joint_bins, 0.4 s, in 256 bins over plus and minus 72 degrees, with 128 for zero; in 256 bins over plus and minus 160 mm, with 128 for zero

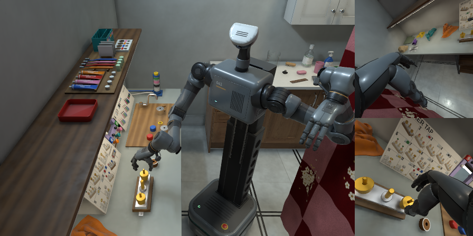R joints 23 18 -35 96 -10 -105 89, 573 -180 144, 1 1 -100, 57 -82 0, 57, tips 17 10 124, 27 83 125, 6 83 124, -13 40 67. L joints -24 67 89 135 107 -114 23, 266 441 545, 0 0 -100, -100 0 0, 96, tips 17 13 122, 29 -106 123, 6 -107 125, -18 -107 121. Torso joints 775. Base. Camera 1125 593 1158, -58 -56 -60, -69 72 0

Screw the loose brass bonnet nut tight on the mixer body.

132 133 126 132 136 141 108 150 128 128 128 128 128 128 128 128 128 128 128 128 128 128 128 128 128 128 128 255 128 128 128 128 128 128 128 128 128 128 128 128 128 128 128 128
